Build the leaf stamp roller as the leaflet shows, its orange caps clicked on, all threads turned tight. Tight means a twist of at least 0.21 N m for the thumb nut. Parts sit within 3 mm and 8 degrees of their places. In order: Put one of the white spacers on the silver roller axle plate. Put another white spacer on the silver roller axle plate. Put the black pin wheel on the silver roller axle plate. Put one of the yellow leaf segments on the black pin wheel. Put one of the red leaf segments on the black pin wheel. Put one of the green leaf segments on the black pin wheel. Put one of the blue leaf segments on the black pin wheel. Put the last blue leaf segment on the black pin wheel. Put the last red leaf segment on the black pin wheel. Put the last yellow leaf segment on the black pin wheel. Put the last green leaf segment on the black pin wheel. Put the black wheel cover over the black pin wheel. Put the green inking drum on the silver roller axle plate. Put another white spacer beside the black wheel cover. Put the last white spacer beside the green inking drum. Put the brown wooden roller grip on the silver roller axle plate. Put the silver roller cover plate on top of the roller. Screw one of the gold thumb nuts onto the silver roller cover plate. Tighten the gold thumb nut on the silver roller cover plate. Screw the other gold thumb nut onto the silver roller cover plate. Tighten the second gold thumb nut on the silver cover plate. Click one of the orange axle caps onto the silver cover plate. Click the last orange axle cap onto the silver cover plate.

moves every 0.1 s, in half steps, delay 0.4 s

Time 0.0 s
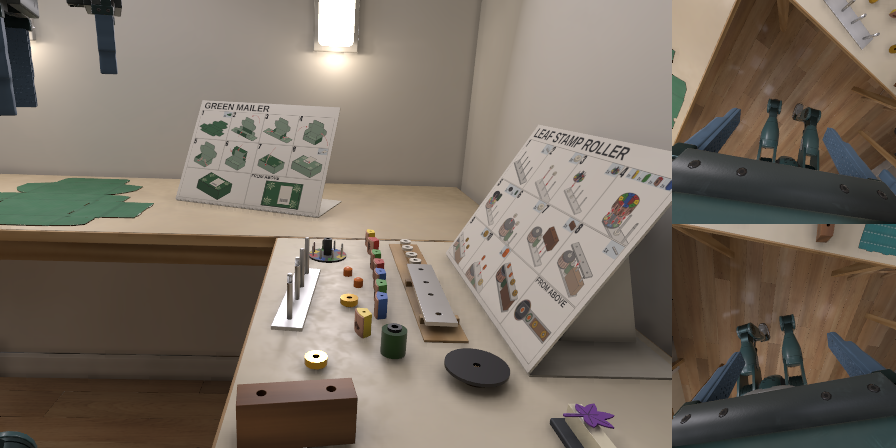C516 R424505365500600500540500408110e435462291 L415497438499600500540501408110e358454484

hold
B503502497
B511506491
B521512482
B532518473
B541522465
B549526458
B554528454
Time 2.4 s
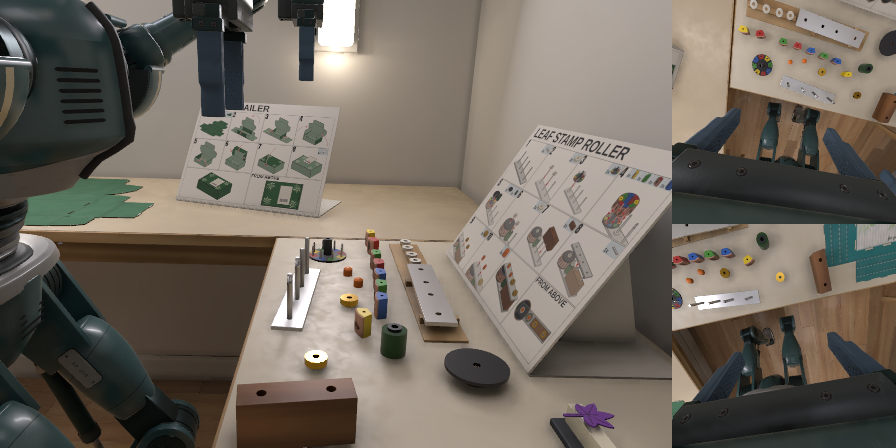C516 R469505382500600500504500400110e452462309 L486497452499600501503501400110e451454516

L531502504500486500460
L558508510500474500460
L582514514500464500460
L594526515500456500460
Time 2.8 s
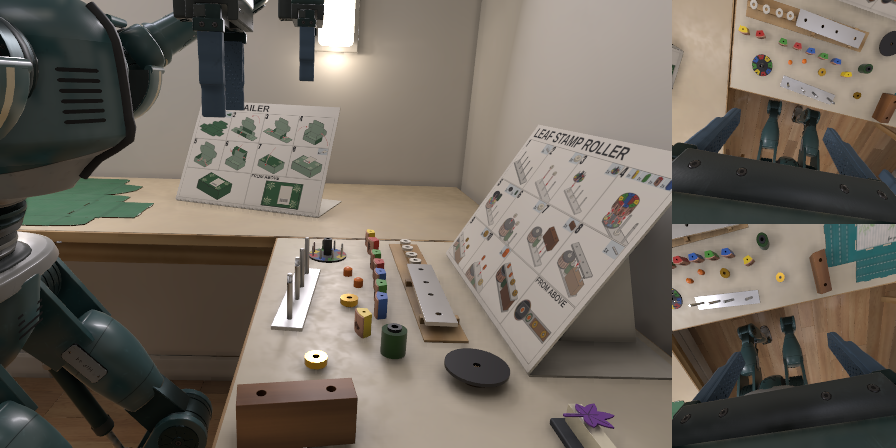C516 R469505382500600500504500400110e452462309 L487497452500600501504501400109e451454516

L596536515498452499460e530514467
L595552516498450499461e532520466
L588566516501450498500e533528469
L578580514501450498500e533536472
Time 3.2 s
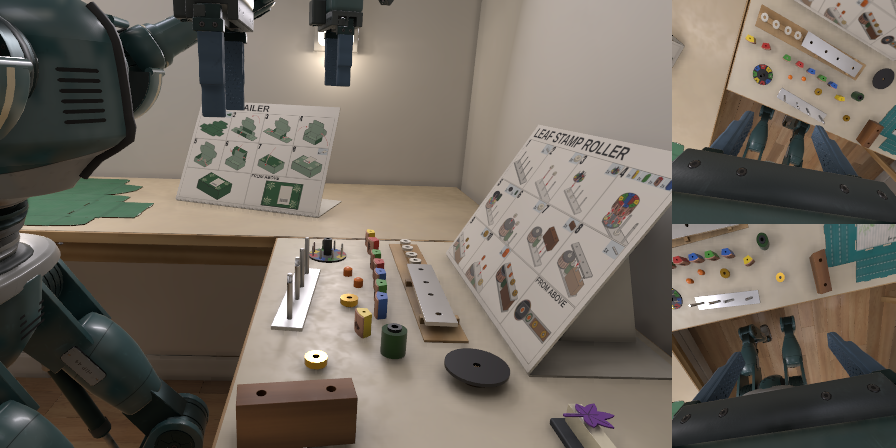C516 R469505382500600500504500400110e452462309 L501499455499600500525501403073e454456513

L567588512499450497500e531540475
L557592509498452499500e529544479
L548598508498452499500e527546482
L539604507501450498500
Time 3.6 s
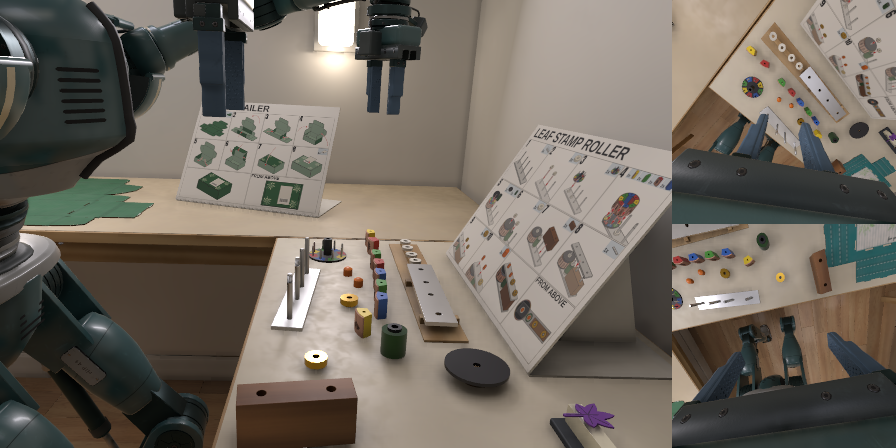C516 R469505382500600500504500400110e452462309 L520511458499600500559501419037e461460506

L531608504501450498500
L525608502498452499500
L519606503498452499500
L513594502500458500500
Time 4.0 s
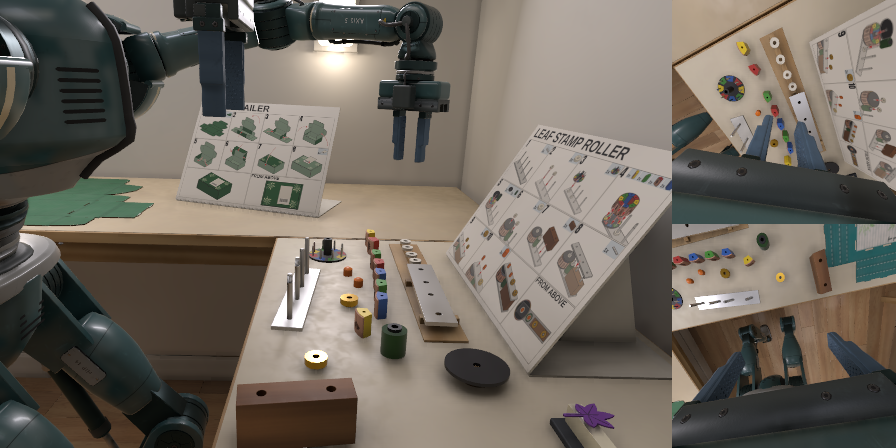C516 R469505382500600500504500400110e452462309 L531532461499600500584501445030e468470501

L507580500501468498500
L504556501499480497500
L502534501498488499500
L502516501
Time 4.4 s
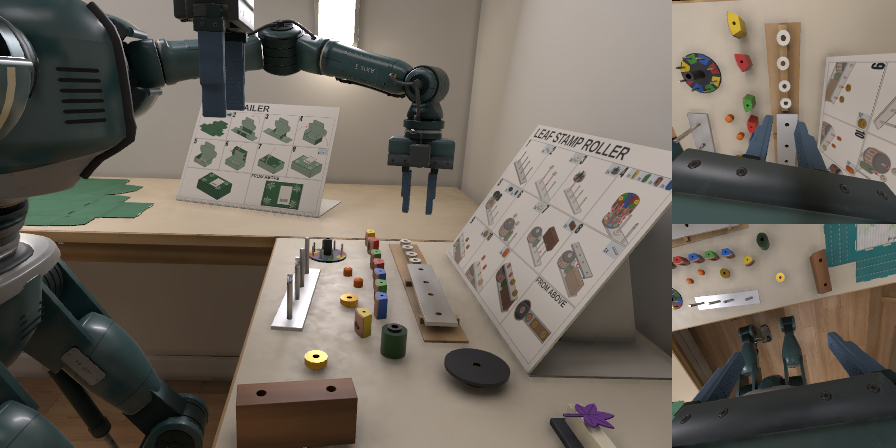C516 R469505382500600500504500400110e452462309 L536555462499600500598501479030e472481498

hold
hold
hold
hold
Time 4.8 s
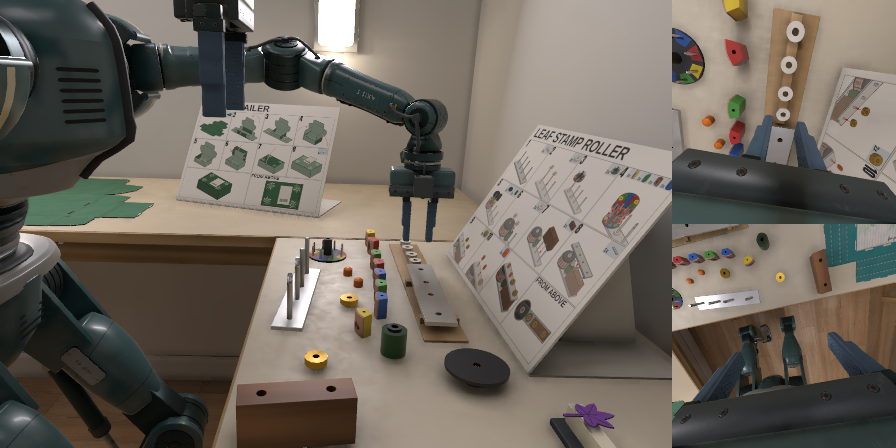C516 R469505382500600500504500400110e452462309 L537566462500600500600500493030e473488496

L498514499
L499528497
L499538497502500501500
L499538497
L498532499
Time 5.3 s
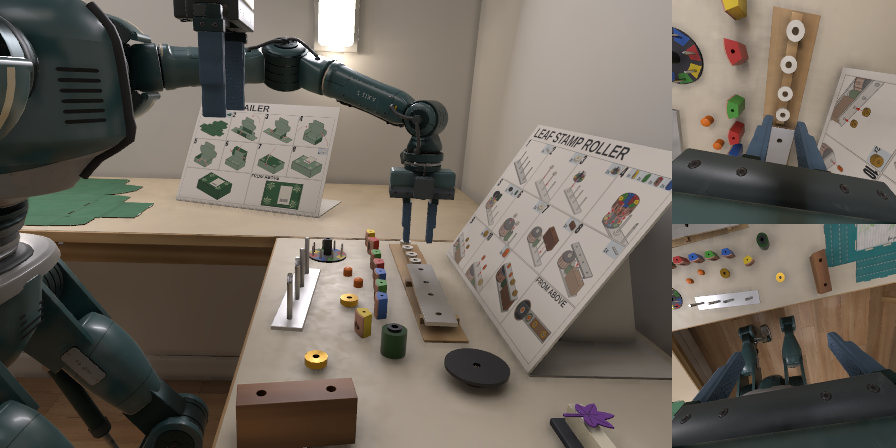C516 R469505382500600500504500400110e452462309 L537566462500600499600500493030e474489496

L500520500
L500510500
L500504500
hold
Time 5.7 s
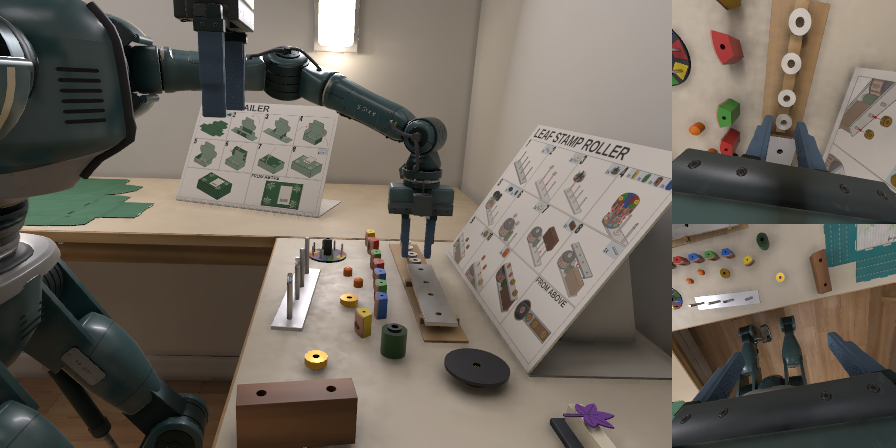C516 R469505382500600500504500400110e452462309 L536574461499600500600501493030e474493494

hold
L500500500500500500497
hold
L500500500500500500497
hold
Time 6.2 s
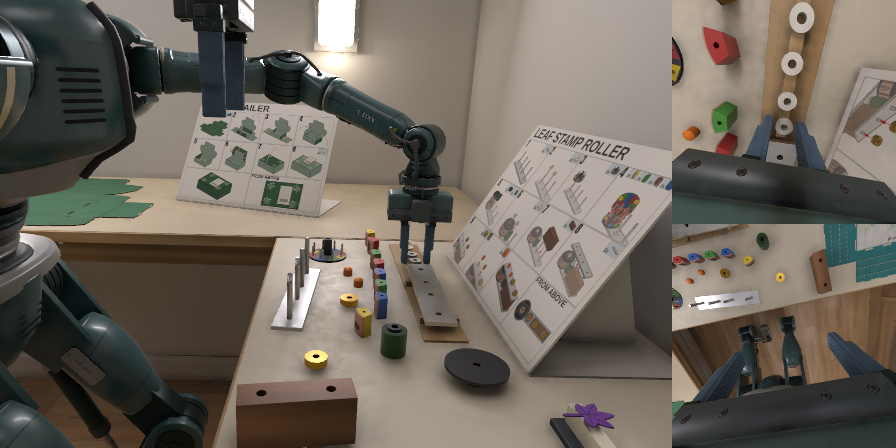C516 R469505382500600500504500400110e452462309 L536576461500600500600500493030e474495494

L500498500500500500497
hold
L500500500500500500497
hold
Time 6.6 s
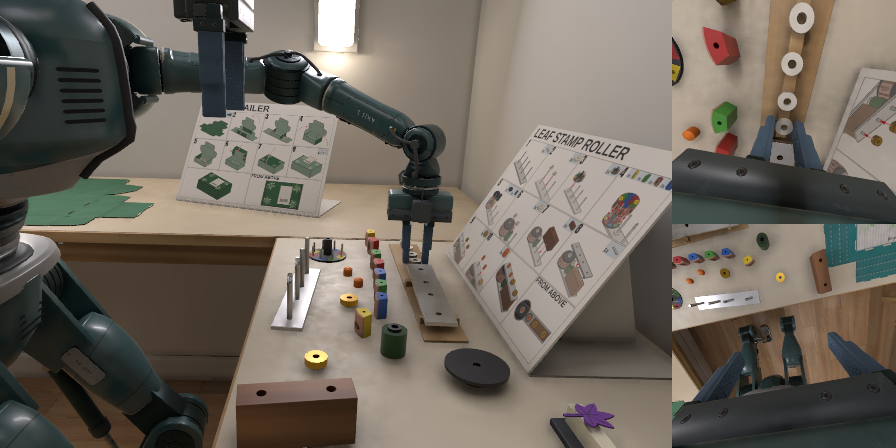C516 R469505382500600500504500400110e452462309 L536576461500600500600500493024e474495494

L500494500500500500497
L500484500
L500464500500504500500e498472503
L498440499500514500500
L483424496500524500500
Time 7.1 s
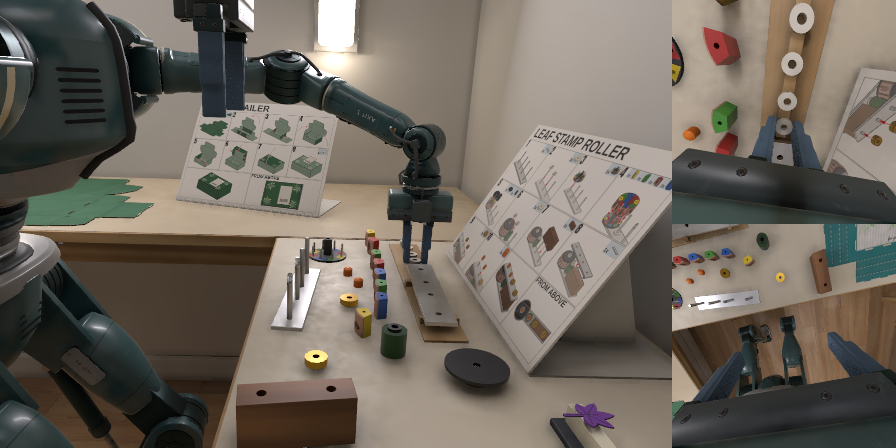C516 R469505382500600500504500400110e452462309 L536576461500600500600500493021e474494494

L460424492500532500500
L432440486500536500500
L412466479500538500500
L402484477500540500500
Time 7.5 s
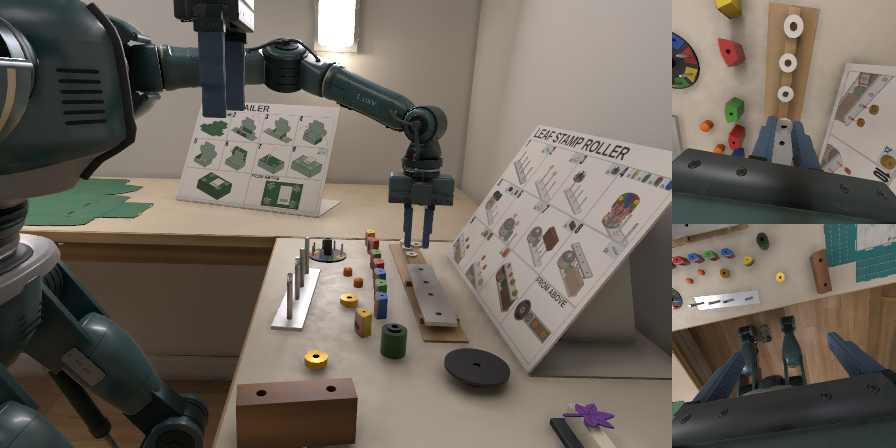C516 R469505382500600500504500400110e452462309 L536566461500600500599500486021e474489495

L399496478502538501500
L396500475502538501500e479478531
L399502475499538502500e483480522
L406508478499536502500e487486515
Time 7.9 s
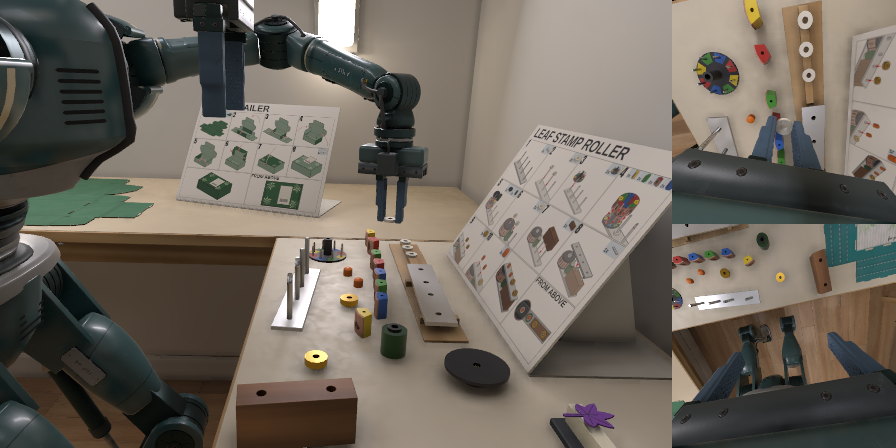C516 R469505382500600500504500400110e452462309 L521555457501600500591499460021e469479505

L420518482502532501500
L441522487501522503500
L462520491499512502500
L481514497500506500500
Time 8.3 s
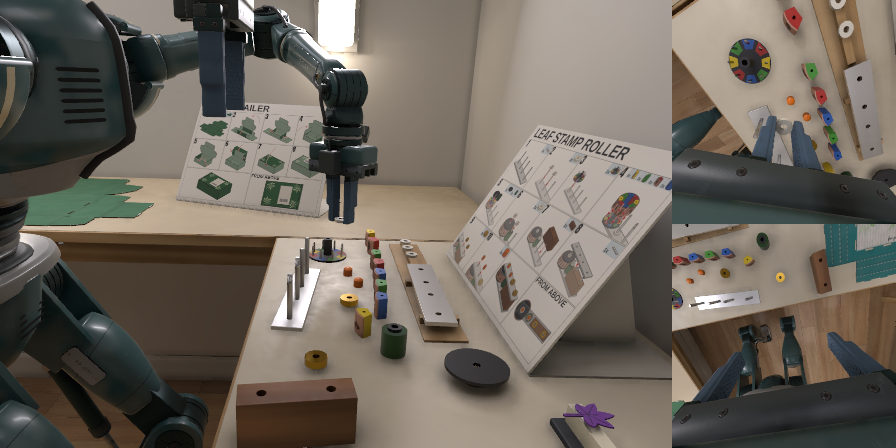C516 R469505382500600500504500400110e452462309 L499554452501600500576499435021e464473512

L492506497
hold
hold
hold
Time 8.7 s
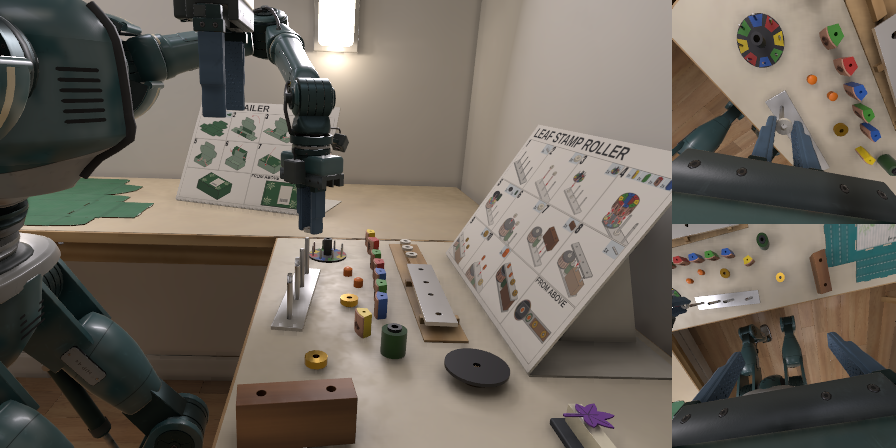C516 R469505382500600500504500400110e452462309 L488558449500600500566500425021e463473513

L500502500
L500506500
L500510500
L500512500
L500512500
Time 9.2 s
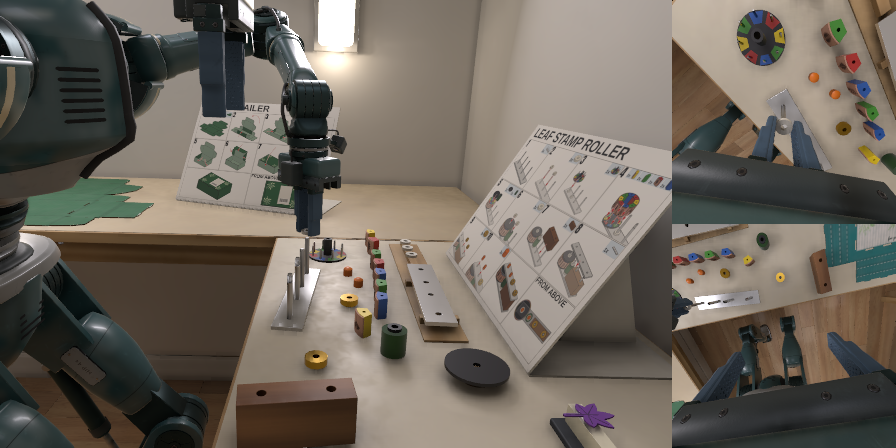C516 R469505382500600500504500400110e452462309 L488559449500600500566500425021e463474513

L500510500
L500508500
hold
hold
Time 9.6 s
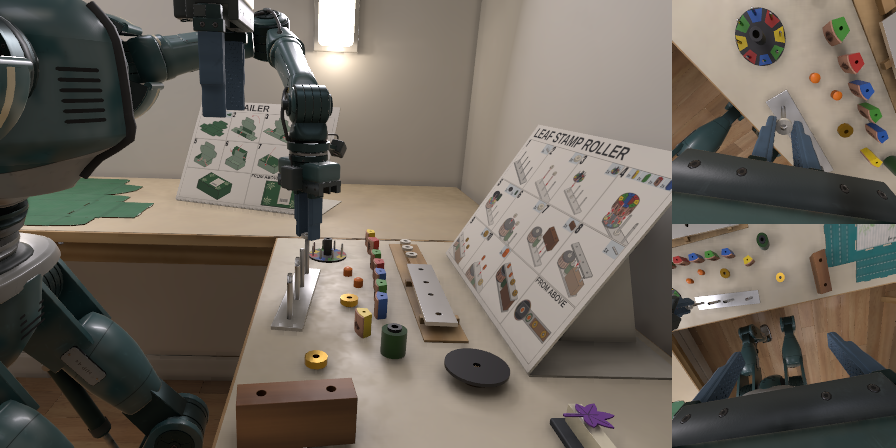C516 R469505382500600500504500400110e452462309 L488561449500600500566500425021e464475513

hold
L499510502
L499524502
L500540500499500502500
L500550500
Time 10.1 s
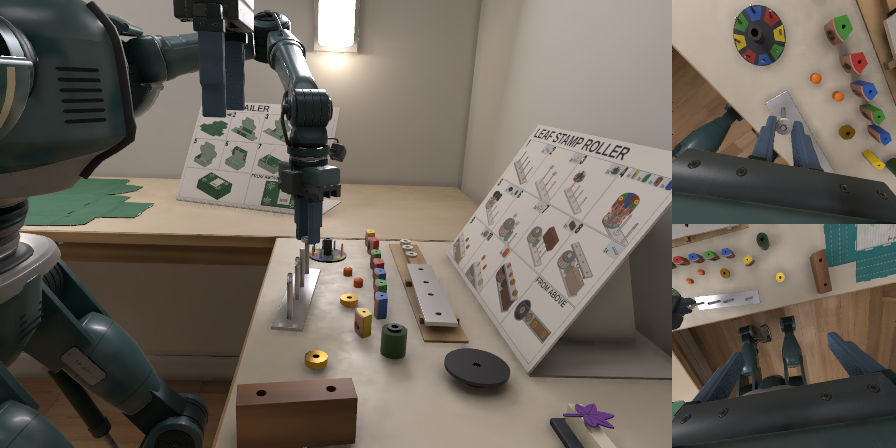C516 R469505382500600500504500400110e452462309 L488562449500600500566500425021e464476512

L500552500
L500544500e510518485
L500532500e507510490
L500516500
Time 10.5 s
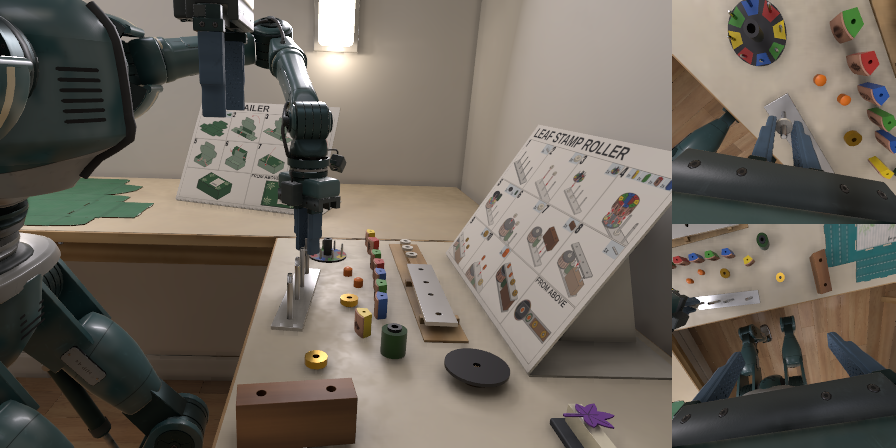C516 R469505382500600500504500400110e452462309 L487569449500600500566500425021e465478512

hold
L500502500
hold
hold
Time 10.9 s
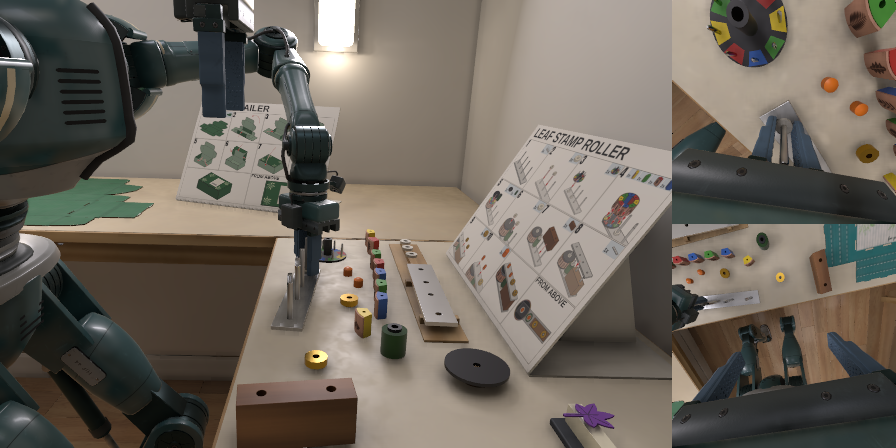C516 R469505382500600500504500400110e452462309 L487577449500600500566500425021e467483510

L500502500500500500509
hold
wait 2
L500496500
L499486502
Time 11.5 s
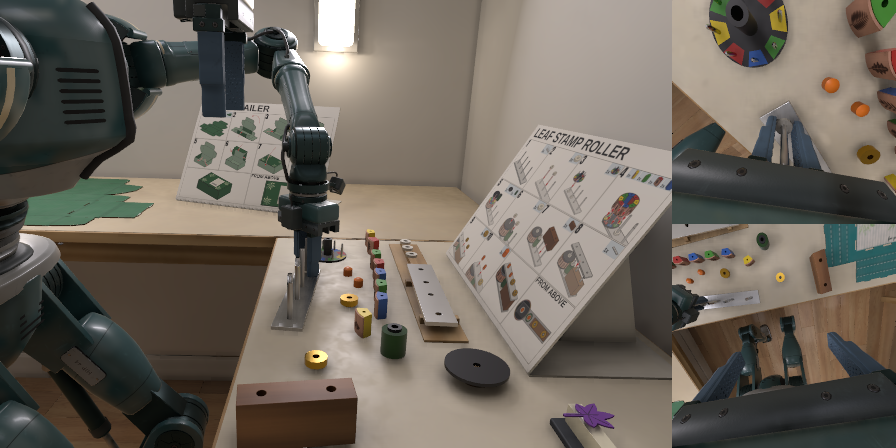C516 R469505382500600500504500400110e452462309 L487577449500600500566500425024e467483510

L500462500
L500436500
L504420501500496500500
L513410506500492500500
L534428514500482500500
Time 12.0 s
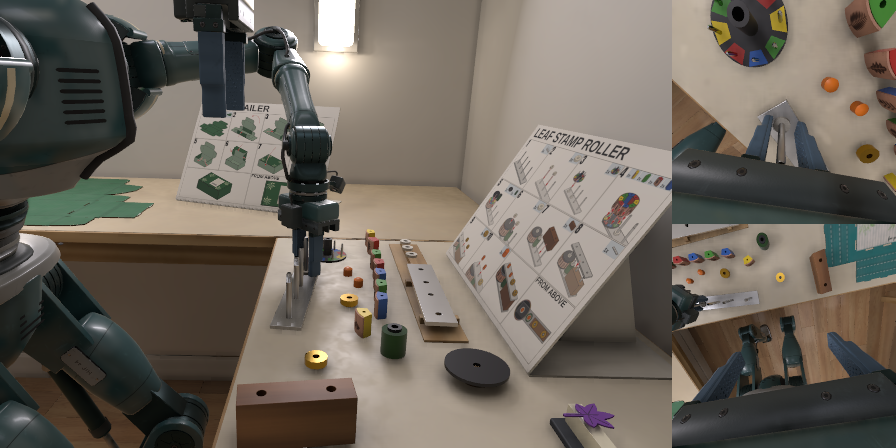C516 R469505382500600500504500400110e452462309 L487576449500600500566500425030e467482510

L569460527500470500500e493484503
L589488536500462500500
L597498539500460500500
L597500539500460500500
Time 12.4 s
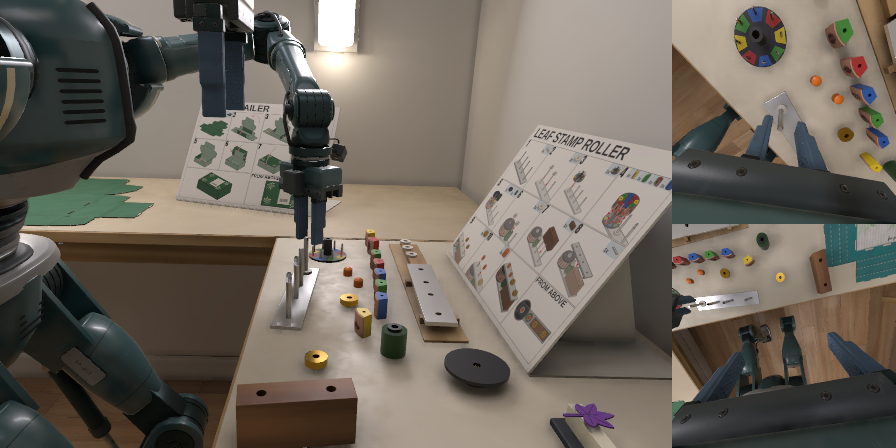C516 R469505382500600500504500400110e452462309 L489560449500600500568500426030e463475513

L595500538500460500500
L594506539500460500500
L594514539500458500500
L581526533501462498500
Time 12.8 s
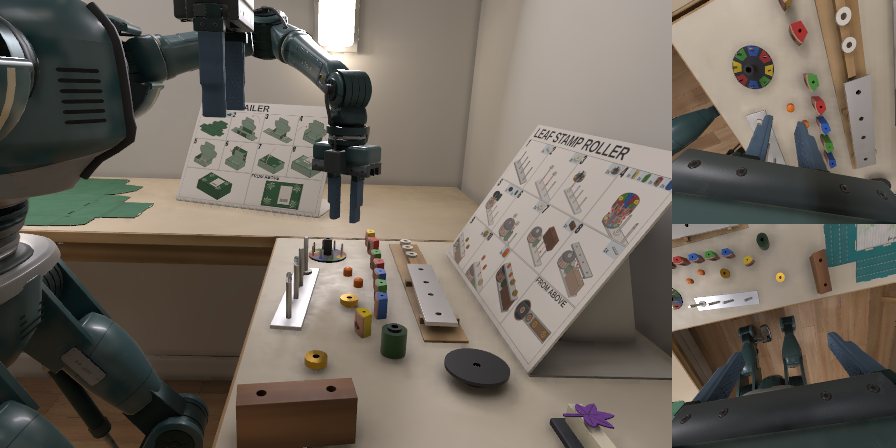C516 R469505382500600500504500400110e452462309 L506555457500600500584500446030e463474513

L564538524499470497500
L542540516499478497500
L523532508501488498500
L511520502501494498500
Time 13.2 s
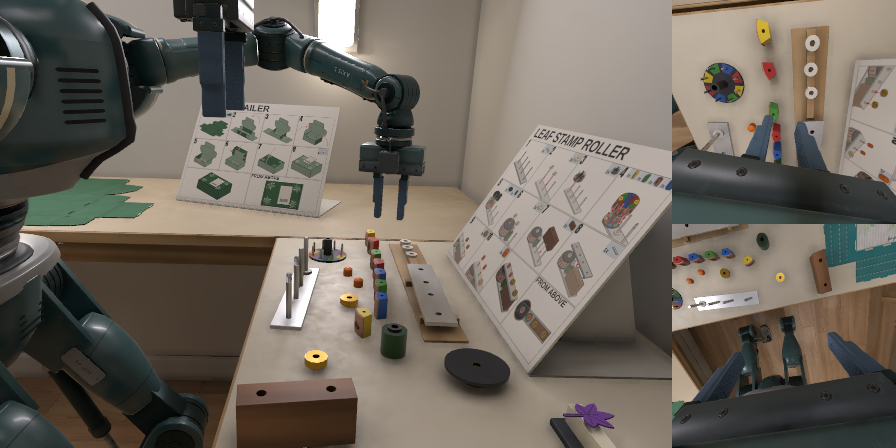C516 R469505382500600500504500400110e452462309 L526556466499600500597501475030e468480507

hold
hold
hold
L500516500
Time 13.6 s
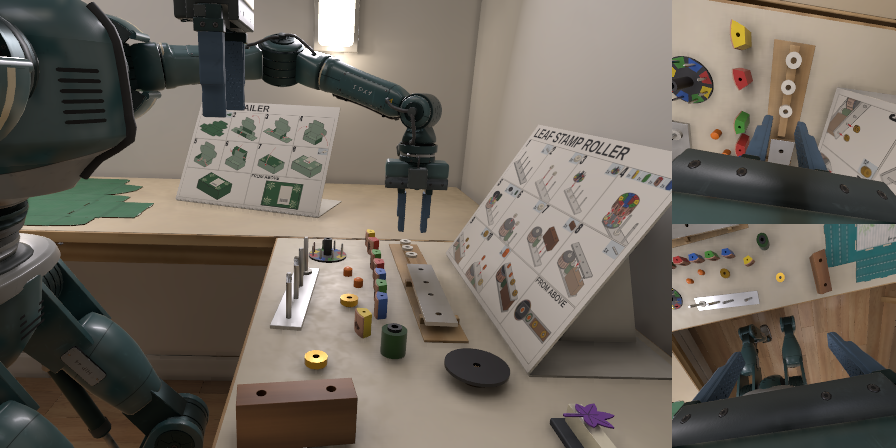C516 R469505382500600500504500400110e452462309 L536564470499600500600501492030e472487501

L500530500
L498542499e503514492
L500542500
L500536500
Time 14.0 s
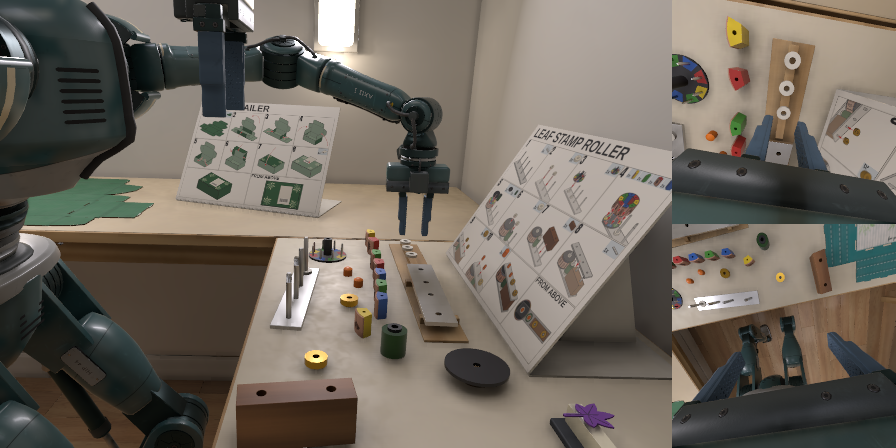C516 R469505382500600500504500400110e452462309 L536565470500600500600500493030e472488501

L500522500
L500512500
hold
L500500500
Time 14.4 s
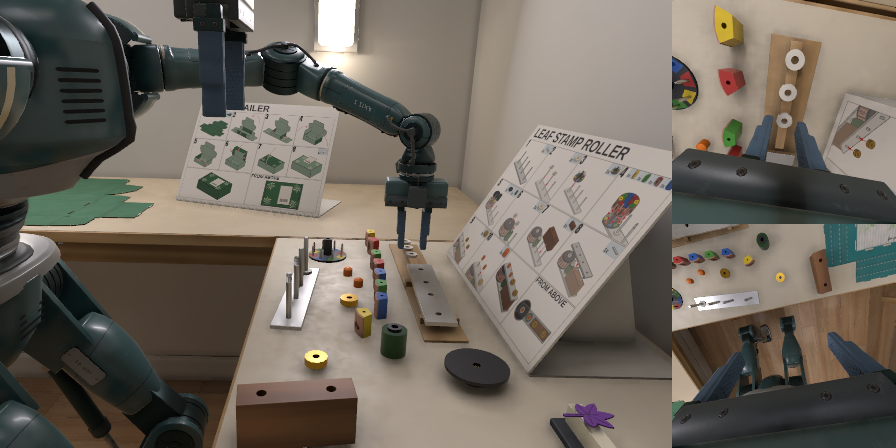C516 R469505382500600500504500400110e452462309 L536573470500600500600500492030e472491500

hold
L500498500500500500497
hold
L500500500500500500497
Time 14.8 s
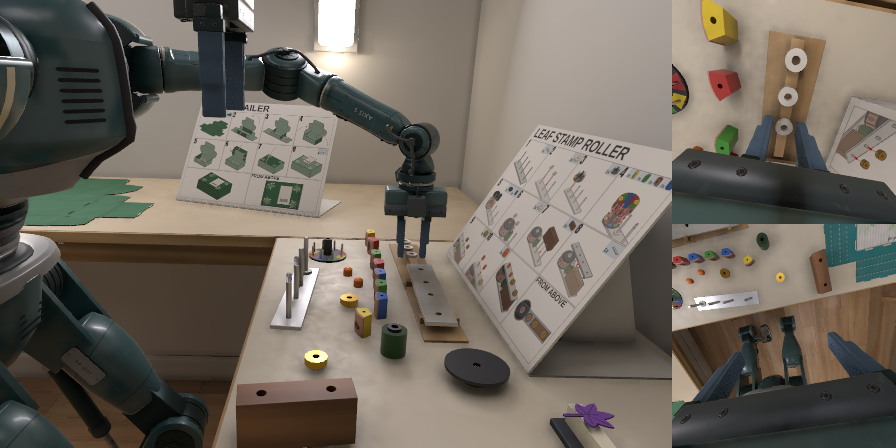C516 R469505382500600500504500400110e452462309 L536576470500600500600500492030e473493499

hold
L500500500500500500497
hold
L500500500500500500497
hold
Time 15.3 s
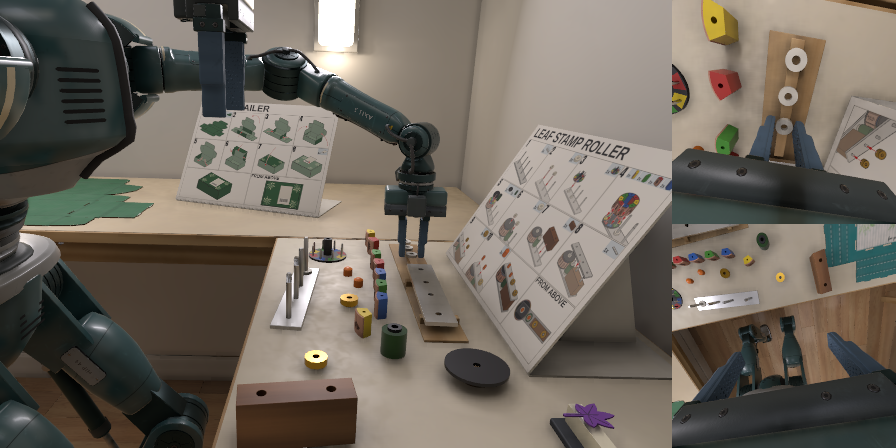C516 R469505382500600500504500400110e452462309 L536576470500600500600500492025e473493499

L500498500500500500497
L500490500
L500476500500498500497
L500454500500492500500
L495436497500486500500
L477424484499478502500
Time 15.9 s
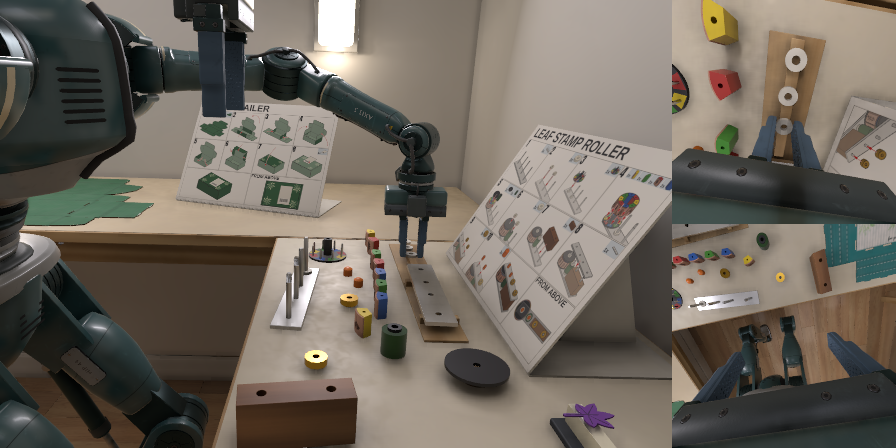C516 R469505382500600500504500400110e452462309 L536576470500600500600500492021e473493499

L454426471499470502500
L434450458500468500500
L419474448500468500500
L414492442499466502500e487458505
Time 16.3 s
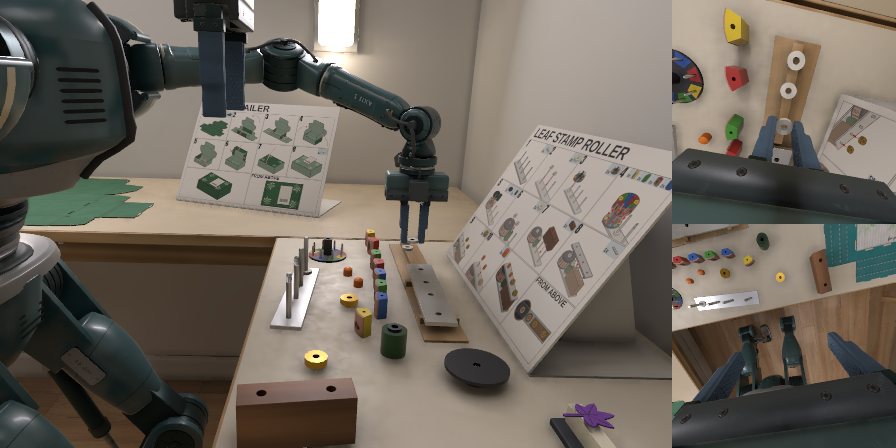C516 R469505382500600500504500400110e452462309 L536567469500600500600500498021e472488501

L414498442501466503500
L411502439501466503500
L412502441499466502500
L414500442499466502500
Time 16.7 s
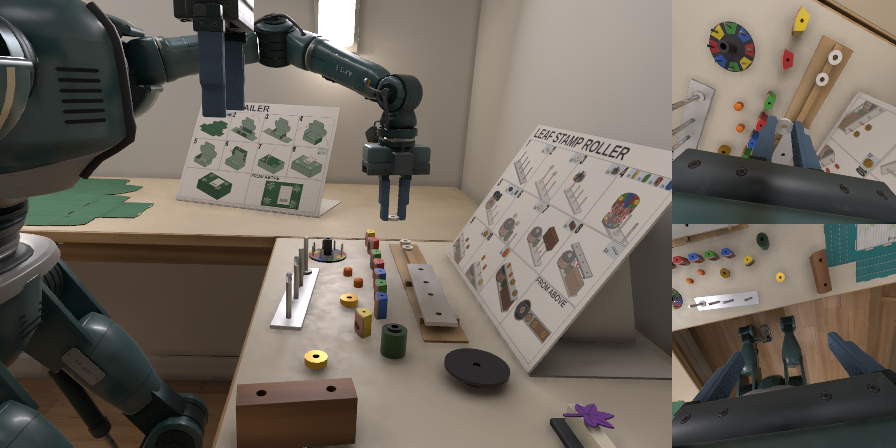C516 R469505382500600500504500400110e452462309 L523555460501600500598499521021e468476506

L417502444500468500500
L429510452500474500500
L444518462499478502500
L462520474499484502500
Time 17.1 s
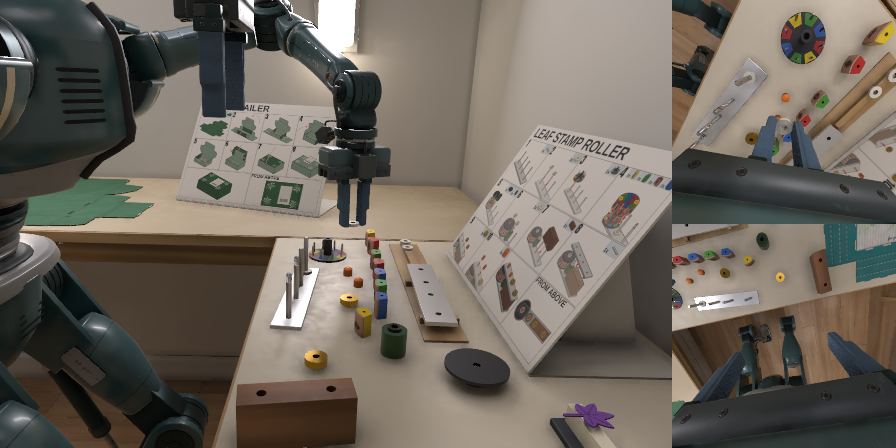C516 R469505382500600500504500400110e452462309 L504555447500600500590500544021e466469504

L477516484
L488508492
hold
hold
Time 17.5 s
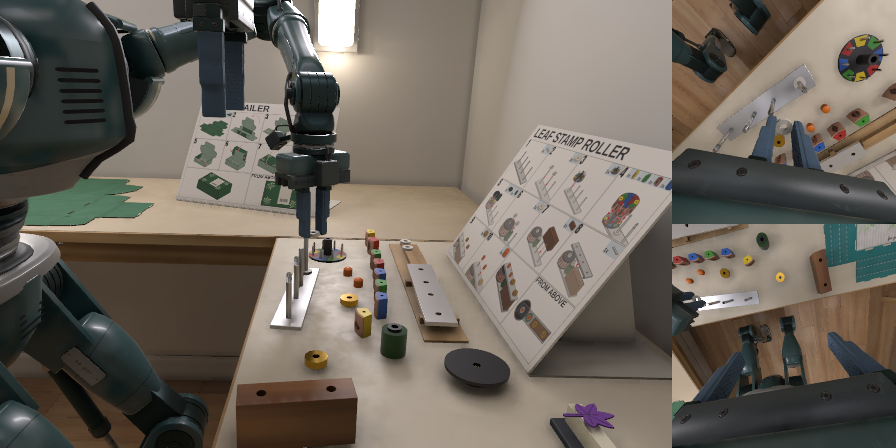C516 R469505382500600500504500400110e452462309 L489557437500600500579500561021e467465499

L502500501
hold
L499504504
L498506506
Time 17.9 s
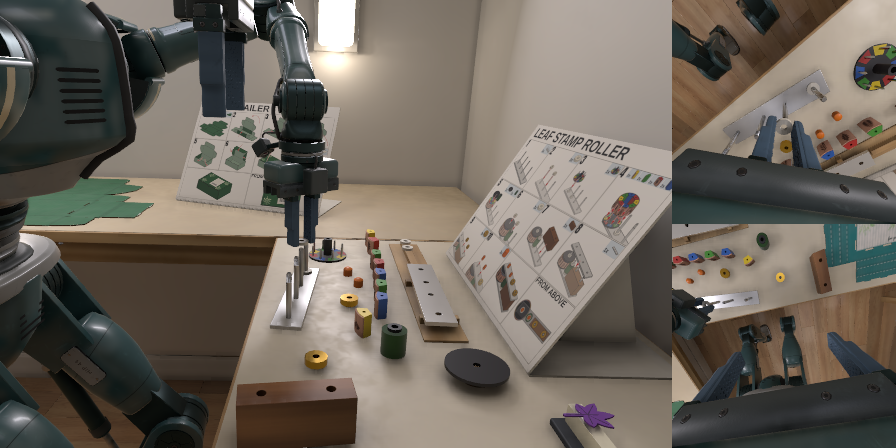C516 R469505382500600500504500400110e452462309 L486559435500600500577500564021e468466497

L498506503
L500508500
L500508500e502498494
L500508500
L500508500
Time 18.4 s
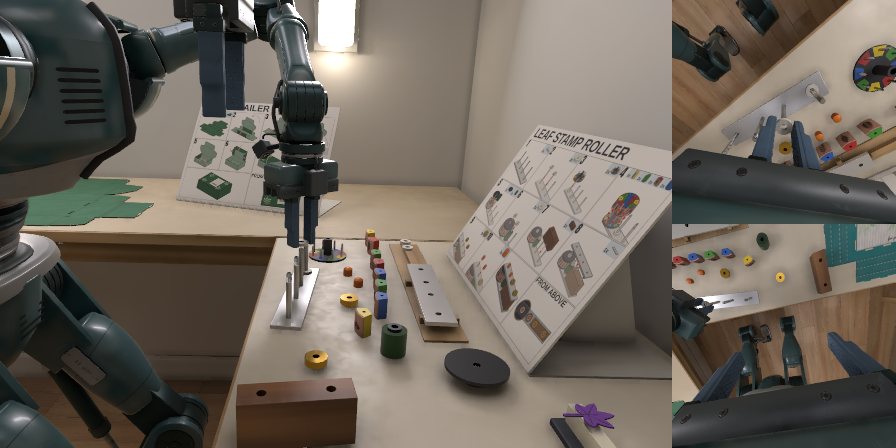C516 R469505382500600500504500400110e452462309 L486560435500600500577500564021e468466497

L500508500
L500506500
L500502500
hold
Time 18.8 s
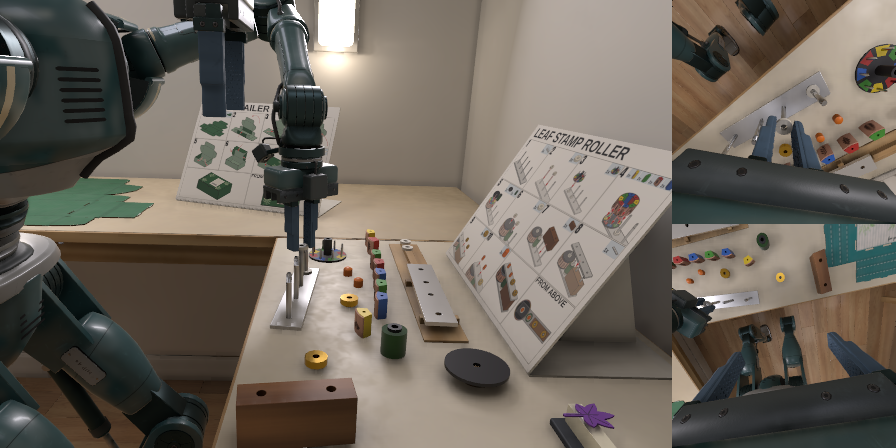C516 R469505382500600500504500400110e452462309 L486561435500600500577500564021e468466496

hold
L500510500
L500524500
L500540500
L500550500
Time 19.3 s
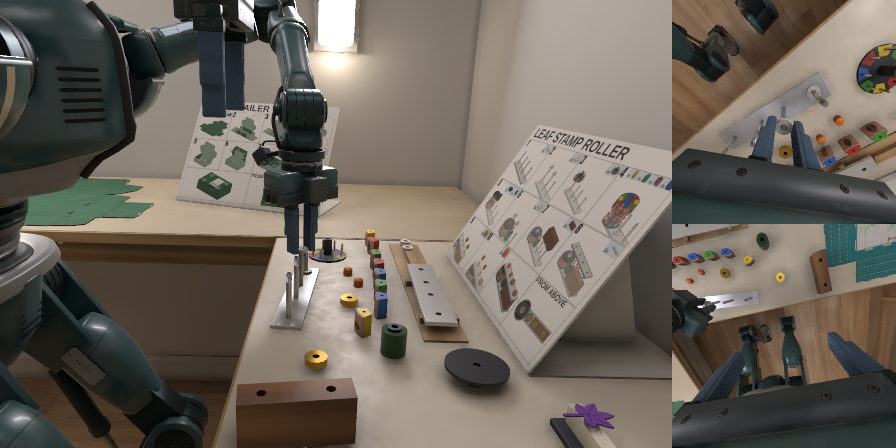C516 R469505382500600500504500400110e452462309 L486562435500600500577500564021e468467496

L500552500
L500544500e511534495
L500530500e507532504
L499518502e503524509
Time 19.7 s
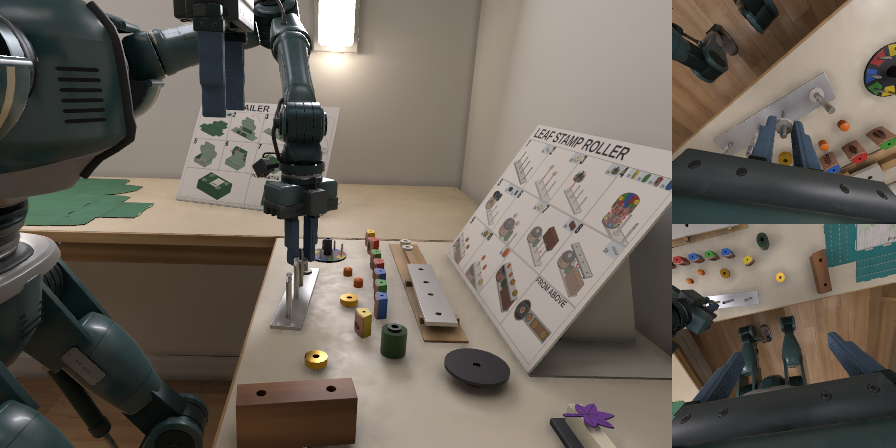C516 R469505382500600500504500400110e452462309 L486568435500600500577500564021e470469495

L500508500e502512508
hold
hold
hold
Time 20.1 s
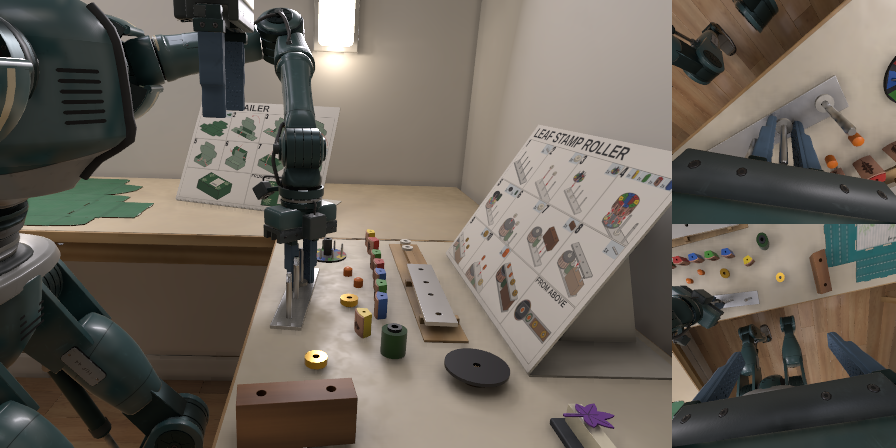C516 R469505382500600500504500400110e452462309 L485577435500600500577500564021e472476494

L499502502500500500509
hold
hold
L498502499
L498500499
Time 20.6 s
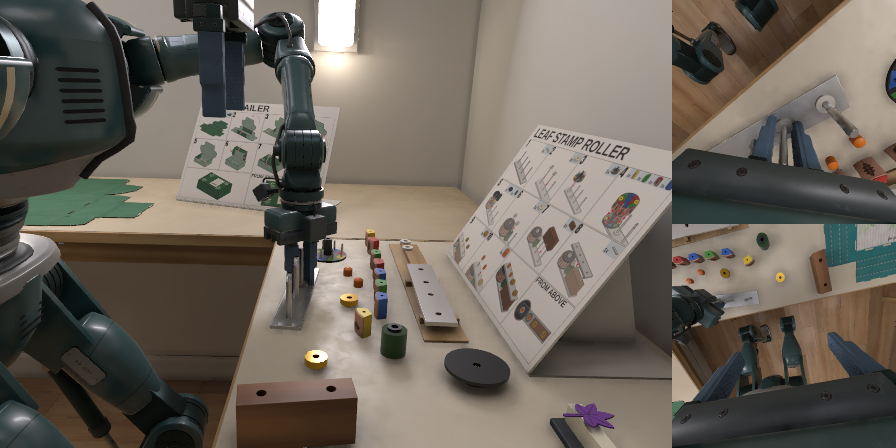C516 R469505382500600500504500400110e452462309 L485577435500600500577500564021e472478495

L498490499
L500476500
L502450501
L502428501
L502414508
